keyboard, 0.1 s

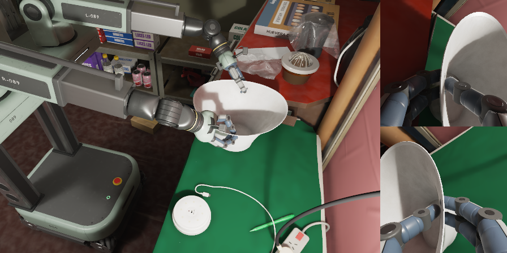R 127 621 560, 74 63 24, -23 57 -79, 0, tips 0 -12 144, 12 3 144, -12 3 144. L 195 621 791, 50 63 -60, -23 -57 -79, 0, tips 0 9 145, 12 -6 146, -12 -4 145. Camera 769, 0 72 69, 100 0 0

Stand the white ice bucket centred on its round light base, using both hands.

R> r5 L> r5 s1
